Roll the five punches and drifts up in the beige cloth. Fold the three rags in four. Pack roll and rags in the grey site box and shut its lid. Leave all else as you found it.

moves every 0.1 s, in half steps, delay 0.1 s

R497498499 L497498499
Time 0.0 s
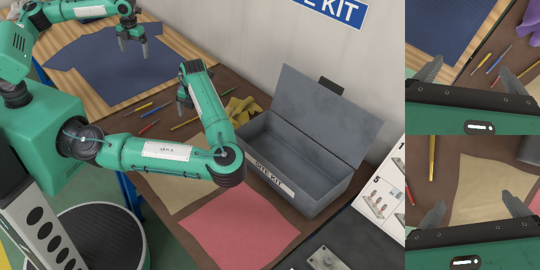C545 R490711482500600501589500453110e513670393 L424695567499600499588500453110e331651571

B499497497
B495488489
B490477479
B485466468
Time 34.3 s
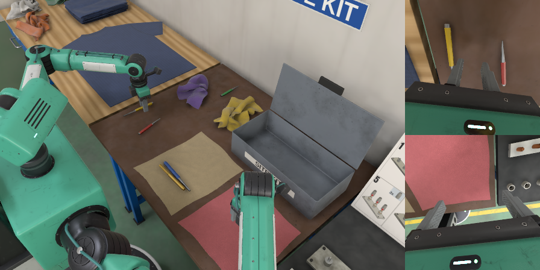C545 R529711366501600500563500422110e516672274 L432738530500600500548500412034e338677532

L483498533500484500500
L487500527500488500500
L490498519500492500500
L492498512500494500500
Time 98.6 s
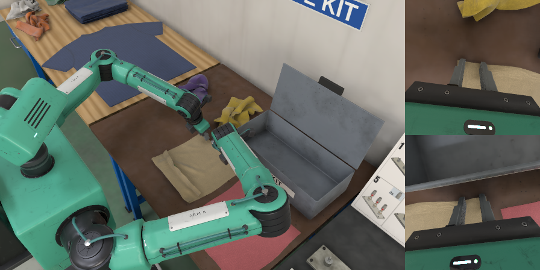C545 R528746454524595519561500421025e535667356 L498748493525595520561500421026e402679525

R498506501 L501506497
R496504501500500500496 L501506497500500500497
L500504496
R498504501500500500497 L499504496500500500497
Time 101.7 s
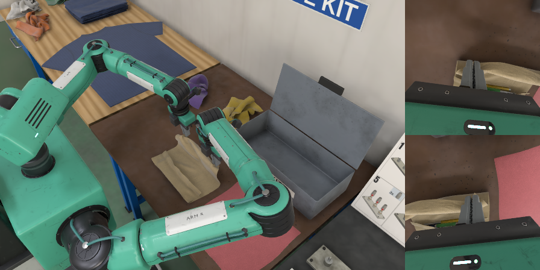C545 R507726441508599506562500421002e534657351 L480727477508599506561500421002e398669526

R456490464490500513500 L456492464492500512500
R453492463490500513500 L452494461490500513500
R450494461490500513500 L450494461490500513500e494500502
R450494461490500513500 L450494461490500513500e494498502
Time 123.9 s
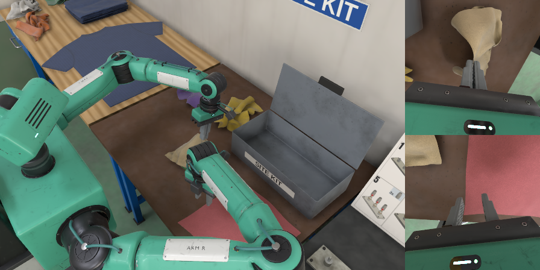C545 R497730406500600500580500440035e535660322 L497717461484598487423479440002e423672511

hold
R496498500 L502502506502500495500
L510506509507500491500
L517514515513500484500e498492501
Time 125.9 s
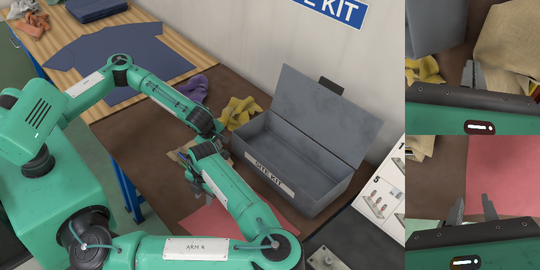C545 R497730406500600500580500440035e535659323 L512742473533591526428541444002e420678514

hold
hold
hold
hold
L498498501500500500510
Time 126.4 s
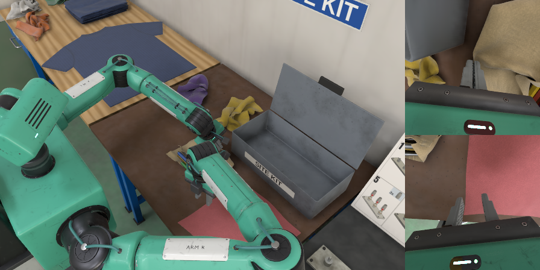C545 R497730406500600500580500440035e534659323 L512743473533591526428542444002e420678514

L498498501500500500506
hold
hold
L498498501500500500513
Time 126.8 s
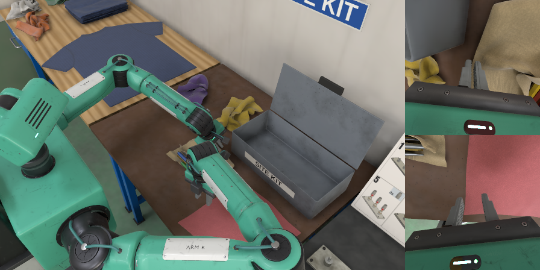C545 R497730406500600500580500440035e534659323 L513743473533591526428542444006e420678514

hold
hold
hold
L497498499500500500506
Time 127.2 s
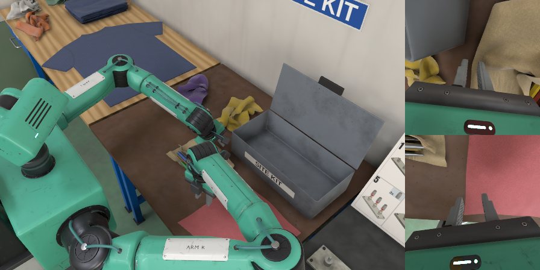C545 R497730406500600500580500440035e534659323 L513743473533591526428542444019e420678514

hold
hold
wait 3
L493480498498500501503
L486460497496498501505
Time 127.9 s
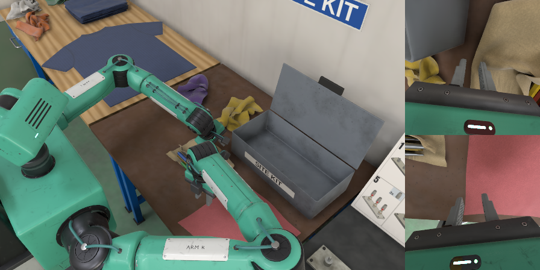C545 R497730406500600500580500440035e535659323 L512743473533591526428542444025e420678514

L478448494494496502500
L474446493493494503500
L467460494493492505500
L458476497491490506500
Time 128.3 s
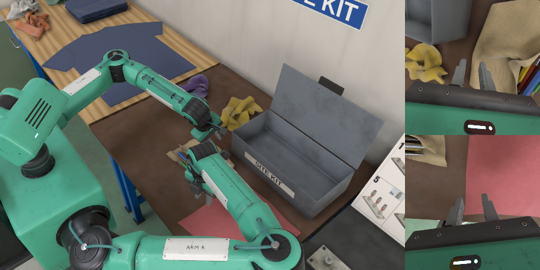C545 R497730406500600500580500440035e535659323 L508732472530593523429538440030e417674516

L445484502489486504500
L432486507487480505500
L419486513487476505500e445492530
L411488514487474505500
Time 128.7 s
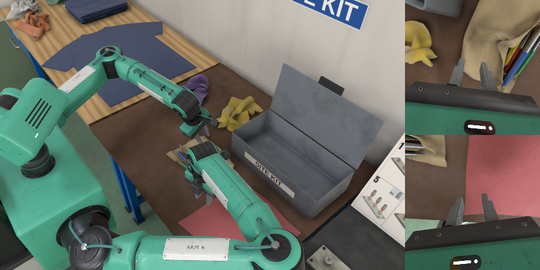C545 R497730406500600500580500440035e535659323 L495728473524595518437529428030e410673520

L407490515485472506500
L406492518485470506500
L407492520486468508500
L411492520486468508500
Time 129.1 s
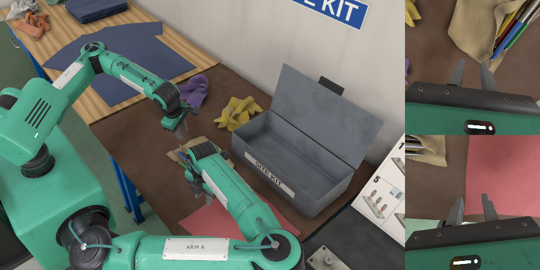C545 R497730406500600500580500440035e535659323 L475726477517598512453519414030e395673528

L421496518488470507500
L431498516490470508500e439500515
L444498511492472507500
L458498508491474506500
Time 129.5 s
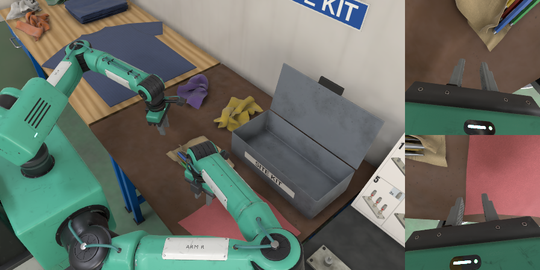C545 R497730406500600500580500440035e535659323 L458725481509599507474509404030e379673532

L469500508493474505500
L473502508493474505500
L474506506495474504500
L476506505495474504500
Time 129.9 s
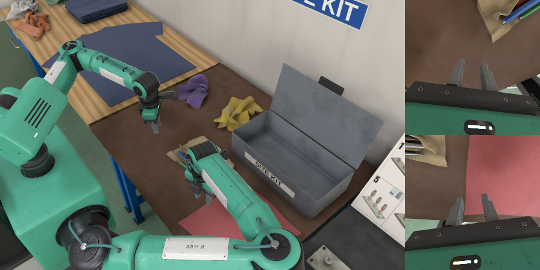C545 R497730406500600500580500440035e535659323 L452726483505600503494503400030e372674533

L481506505495476504500
L485506506497480503500
L488504503499486503500
L491500499499492503500
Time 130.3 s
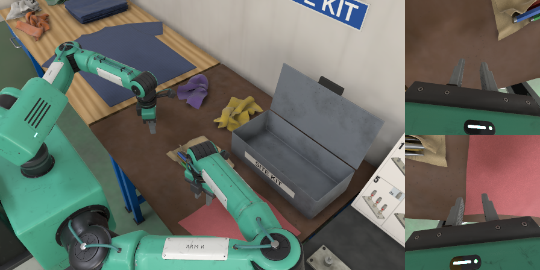C545 R497730407500600500580500440035e535659323 L448728485501600501512501401030e368675534

R499498498 L496500500
L498498501500498500500
hold
L499498498
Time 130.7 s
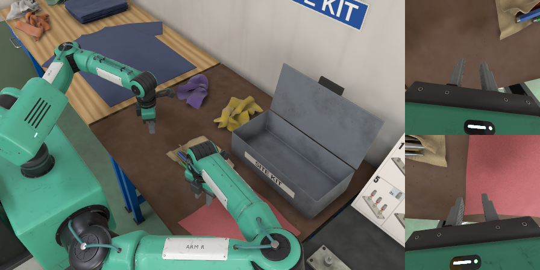C545 R497730406500600500580500440035e535659323 L447728485500600500514500401030e368676534

hold
hold
L499498498
L501498497
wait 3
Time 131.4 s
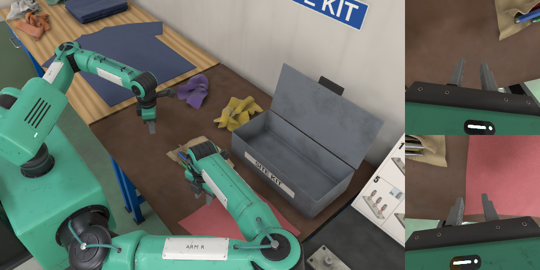C545 R497730406500600500580500440035e535659323 L448728485500600500514500401030e368675534

R498500507500502500496 L503502492500496500497
R498504518500506500487 L512508487500488500500
R500510532500510500500 L522514479500480500492e532500498
R500512543500512500489 L528518472500474500483e542500496
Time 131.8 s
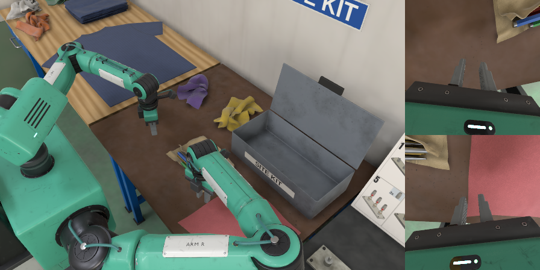C545 R497731411500600500577500436022e535659327 L450730482500600500523500403019e372676533

R498516550500514500500 L532524468500468500500e553504492
R497520553502516499495 L536528466499466498490e556512489
R496520551502516499500 L536528466499466498500
R499518546500516500495e499502552 L532528468498470501500
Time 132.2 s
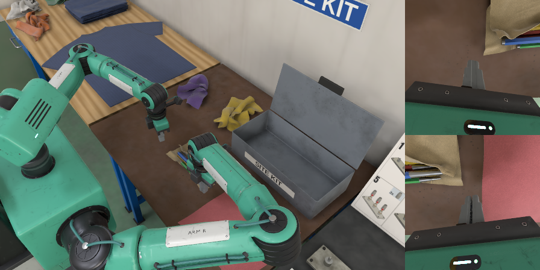C545 R497735421500600500570500429002e536660337 L457735476500600500543500410000e381677532

R497522536500512500500 L526528473498476501500
R496524523502510499500 L519528482499482498500
R495526515502508499500 L512528487501488497500
R495528510 L511530489500492500500
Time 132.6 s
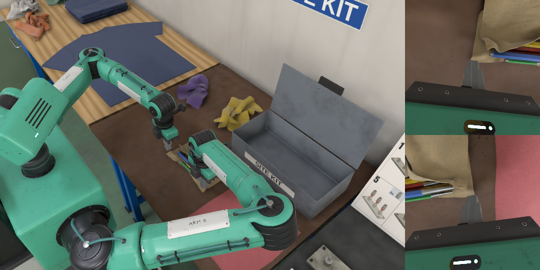C545 R497740428499600500563500423000e536662346 L463742471500600500558500419000e390680530

R496526506500504500500 L508526493500494500500
R497520503 L504518494
R498510501 L500508496
hold
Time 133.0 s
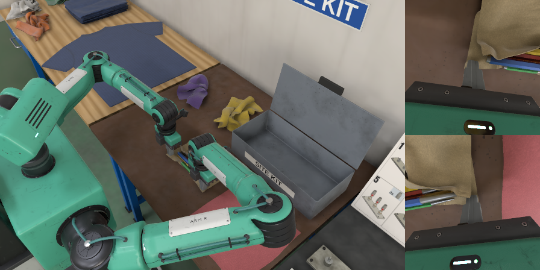C545 R497746430499600500562500421000e536665349 L464747469500600500561500421000e393683529

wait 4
R499498496
hold
hold
hold
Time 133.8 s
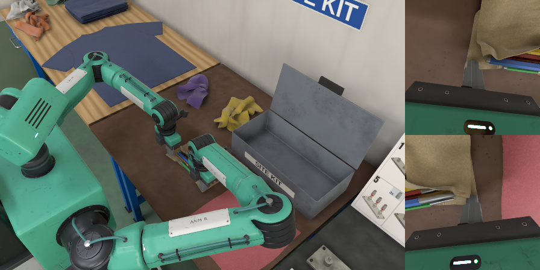C545 R497746429499600500562500421000e536665349 L464747469500600500561500421000e393683529

R500500500
R500502500 L498502501
R497504499 L498504501
R497506499 L499506498
R499506498 L499506498
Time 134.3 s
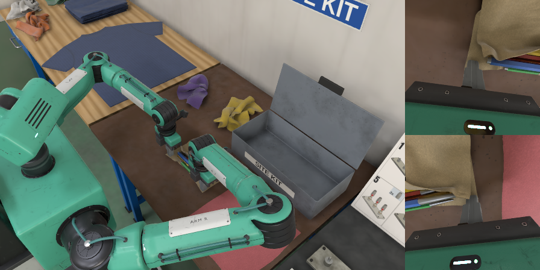C545 R497747429500600500562500421000e536666349 L464748469500600500561500421000e393684529

L499506498
R499506496 L496506500
R496506491 L492506501
R495506483 L485506500
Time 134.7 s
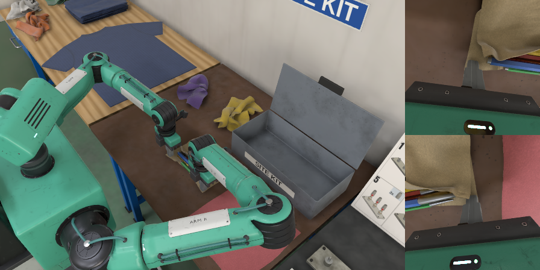C545 R497747429500600501562501421000e536666348 L464748469500600500561500421000e392684529

R493506477 L477506501
R492504475 L473506498
R489504477 L474504495
R486504480 L476506492
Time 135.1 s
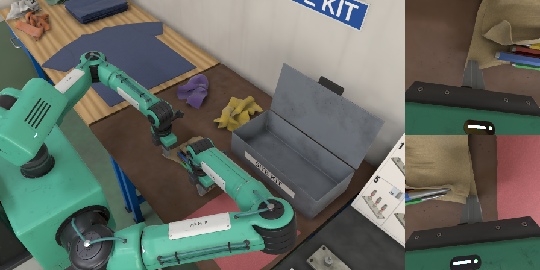C545 R495747425500600501562501421000e536666346 L460748469501600500561500421000e390684530

R484504481 L479506489
R481506479 L477506485
R479504480 L476504484
R477504479 L474506482
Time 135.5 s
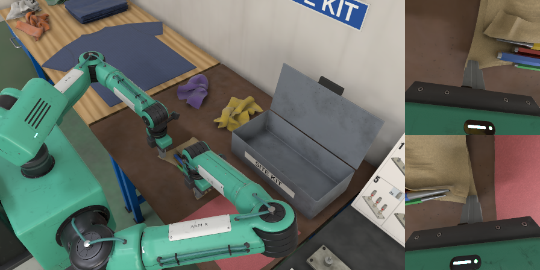C545 R492747421500600501562501421000e537666344 L456748467501600500561500421000e388684530

R477504479 L473506481
R477504479 L473506481
R474504478 L472506479
R473504476 L470506479
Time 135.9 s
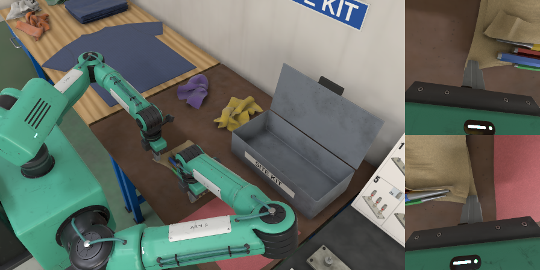C545 R487747418500600501562501421000e537666343 L451748463501600500561500421000e387685530

R473504476 L470506479
R474504478 L472506479
R474504478 L473504481
R474504478 L473506481
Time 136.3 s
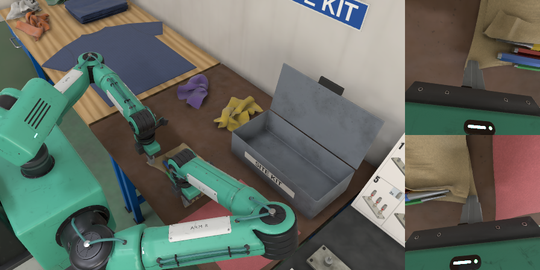C545 R482747414500600501562501421000e537666343 L446748459501600500561500421000e387685531

R477504479 L473506481
R477504479 L473504481
R477506481 L476504482
R480504482 L479506485
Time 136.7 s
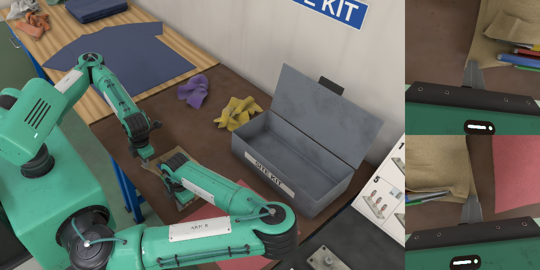C545 R477747410500600501562501421000e537666343 L441748455501600500561500421000e387686531

R483504483 L480506487
R483506485 L482504486
R487504488 L485504489
R489504489 L488506492
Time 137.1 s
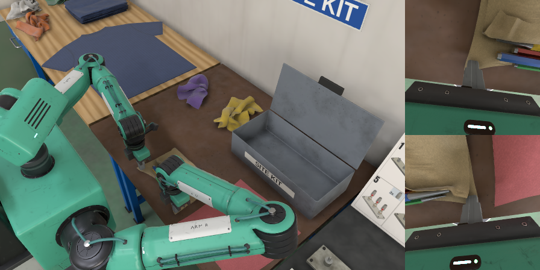C545 R473747407500600501562501421000e537667344 L438748453501600500561500421000e387687530

L489506494
R495506493
hold
hold
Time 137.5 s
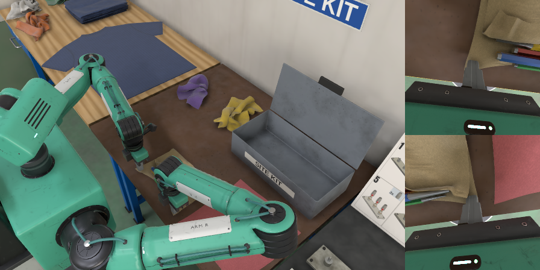C545 R472747406500600501562501421000e537667344 L437748452501600500561500421000e387687530

hold
R499492496 L496490500
R499476496497502499500 L496476500501498502500
R500464500 L500464500
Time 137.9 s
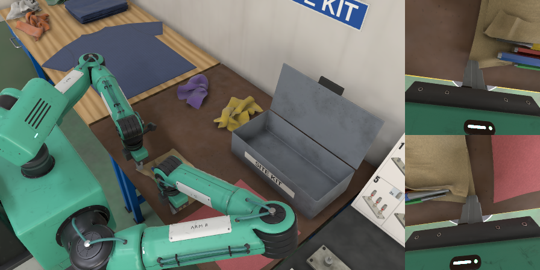C545 R473746406500600500562500421000e537666343 L436747452500600500561500421000e387686530

R503462503498500501510 L504462500500498500510
R513470510498500501508 L516470507498500501508
R521476520500500500510 L527476513500500500515
R531480531e497488499 L537480522
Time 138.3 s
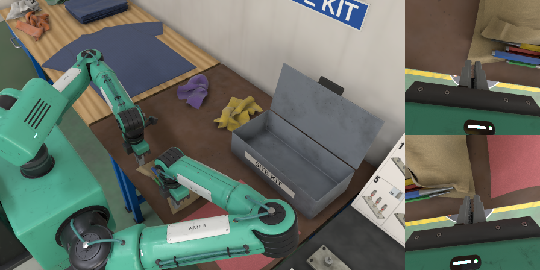C545 R474738408500600499561499421006e536662342 L439739453500600500562500421008e387682530

R538482537500500500518e498488501 L547482527500500500512
R539484538 L550484528
R538488537500500500505 L546488525500500500505
R528492528 L535490518
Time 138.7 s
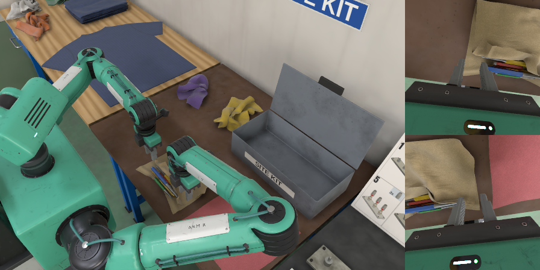C545 R483735416500600499561499421035e536660342 L449736459499600500562500422035e389680530

R518494519 L523492515
R507496508 L511496506
R501498502
hold
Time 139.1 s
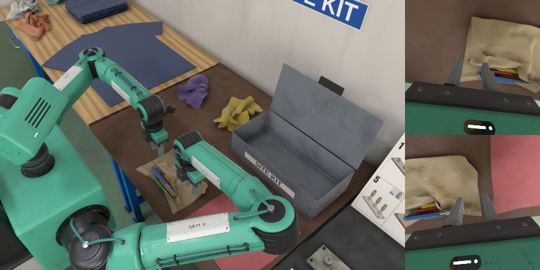C545 R487734419499600499561499421035e536660343 L454735461499600500562500421035e391679529

hold
R499498498501502497500
R497498499501504497500
R497498497500508500500
R497500497500512500500
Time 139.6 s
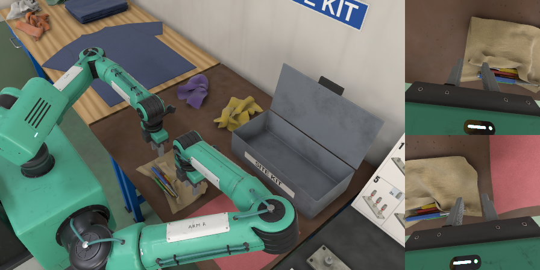C545 R487734419501600499560499420035e536660343 L454735461499600500562500421035e391679529

R494500496500516500500
R494500496500518500500 L499500498
R494500496500522500500
R493500494500526500503e498494501 L501500497
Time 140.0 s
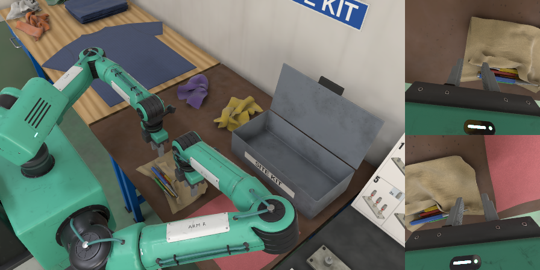C545 R486734419500600499550499414035e536660343 L454735461499600500562500421035e391679529

R493500492500528500500
R493500492499528498500 L499498496
R493500492499530498500 L499498496
R491500493500534500500 L501500497500500500503
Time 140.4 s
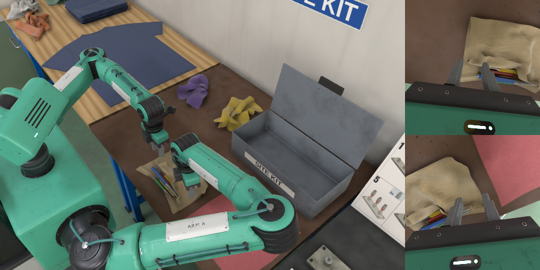C545 R485734418500600499531499405038e535659343 L454735461499600500562500422035e391680529

R491500493500536500500
R491500493500536500500 L501500497
R491500493500536500500e498494501 L500500496
R490502491499536498500
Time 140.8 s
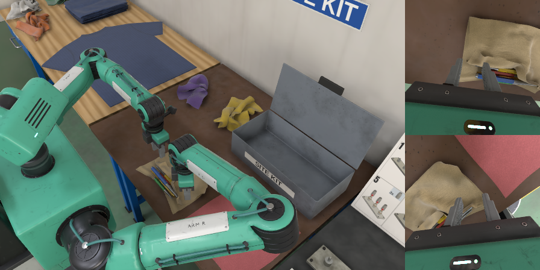C545 R483734416500600499504499400038e535659343 L455735461499600500562500421038e392680529

R491502493501536497500 L499502498
R491502493502536499503 L501502497501500497500
R493502492500536500500 L500502496
R493502492500534500500 L500500496
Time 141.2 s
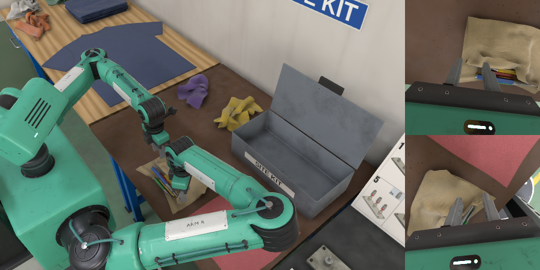C545 R481735415501600499476500403040e535658343 L455736460500600500562500422038e392680529

R491502493500534500500 L500500496
R491502493500534500500e497492503 L500502496
R493502494500530500500e497492503 L501502497
R493502494499528498500 L501502497500502500503
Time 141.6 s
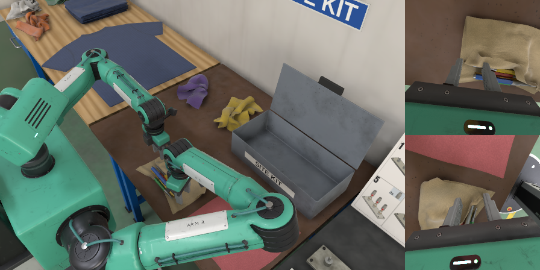C545 R480736413500600499451499413041e535657343 L456736459500600500562500422038e393680528

R493502494500526500500 L500502496
R493502494500524500500 L500502496500500500500
R494504496500520500500 L501502497
R494504496500518500500 L501502497
